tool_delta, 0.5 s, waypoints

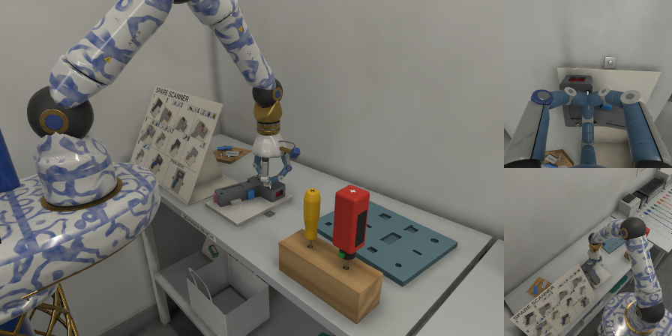R 28 439 854, 0 100 1, -98 0 -22, 0, tips 0 -8 131, 5 3 132, -7 3 131. Base. Camera 1303, -2 42 91, 100 5 0

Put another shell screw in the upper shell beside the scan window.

R500501511t500502499i497498498m503499498 B500500500
